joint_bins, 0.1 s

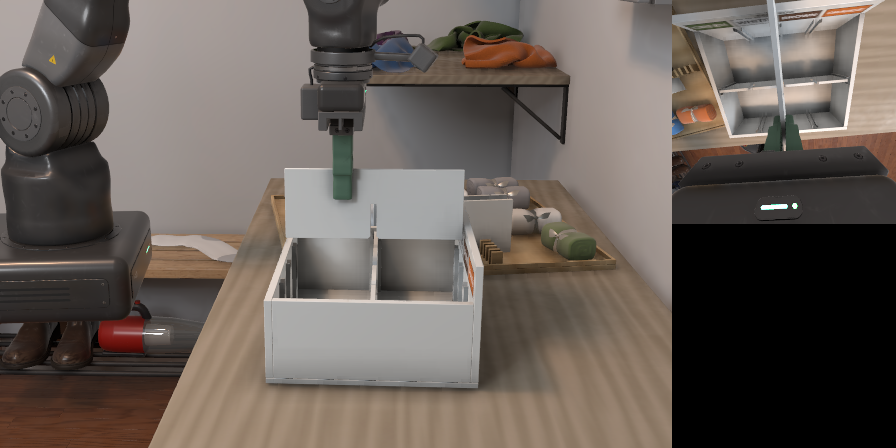R joints 29 31 88 0 61 -22, 441 -289 177, 0 0 -100, -13 -99 0, 4. Torso joints 425. Base. Camera 363 -1267 419, 7 96 -28, 100 -7 0

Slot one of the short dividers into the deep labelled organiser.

128 130 130 128 124 128 1 128 128 128 128
